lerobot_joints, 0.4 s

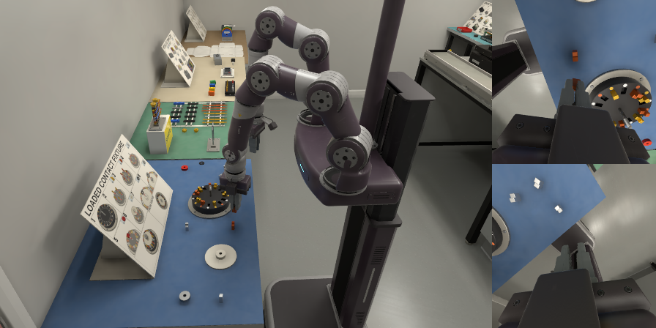R joints 18 11 44 122 -4 3 17, 276 -262 122, -1 0 -100, -52 -85 0, 14. L joints -28 30 40 96 -1 13 96, 361 32 75, 1 0 -100, 93 -37 1, 7. Torso joints 831. Base. Camera 374 963 877, -4 -83 -56, -100 5 0
{"right_j1.pos": 18.5, "right_j2.pos": 10.6, "right_j3.pos": 43.8, "right_j4.pos": 122.5, "right_j5.pos": -3.9, "right_j6.pos": 3.3, "right_j7.pos": 16.7, "right_grip.pos": 15, "left_j1.pos": -27.6, "left_j2.pos": 29.7, "left_j3.pos": 40.3, "left_j4.pos": 96.2, "left_j5.pos": -0.7, "left_j6.pos": 13.4, "left_j7.pos": 96.3, "left_grip.pos": 8, "t1.pos": 831.0, "forward.pos": 0.0, "left.pos": 0.0, "turn_left.pos": 0.0}

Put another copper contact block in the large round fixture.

{"right_j1.pos": 18.5, "right_j2.pos": 10.5, "right_j3.pos": 43.8, "right_j4.pos": 122.6, "right_j5.pos": -3.8, "right_j6.pos": 3.2, "right_j7.pos": 16.6, "right_grip.pos": 15, "left_j1.pos": -30.8, "left_j2.pos": 37.3, "left_j3.pos": 32.4, "left_j4.pos": 84.0, "left_j5.pos": 0.3, "left_j6.pos": 25.9, "left_j7.pos": 72.5, "left_grip.pos": 0, "t1.pos": 831.0, "forward.pos": 0.0, "left.pos": 0.0, "turn_left.pos": 0.0}
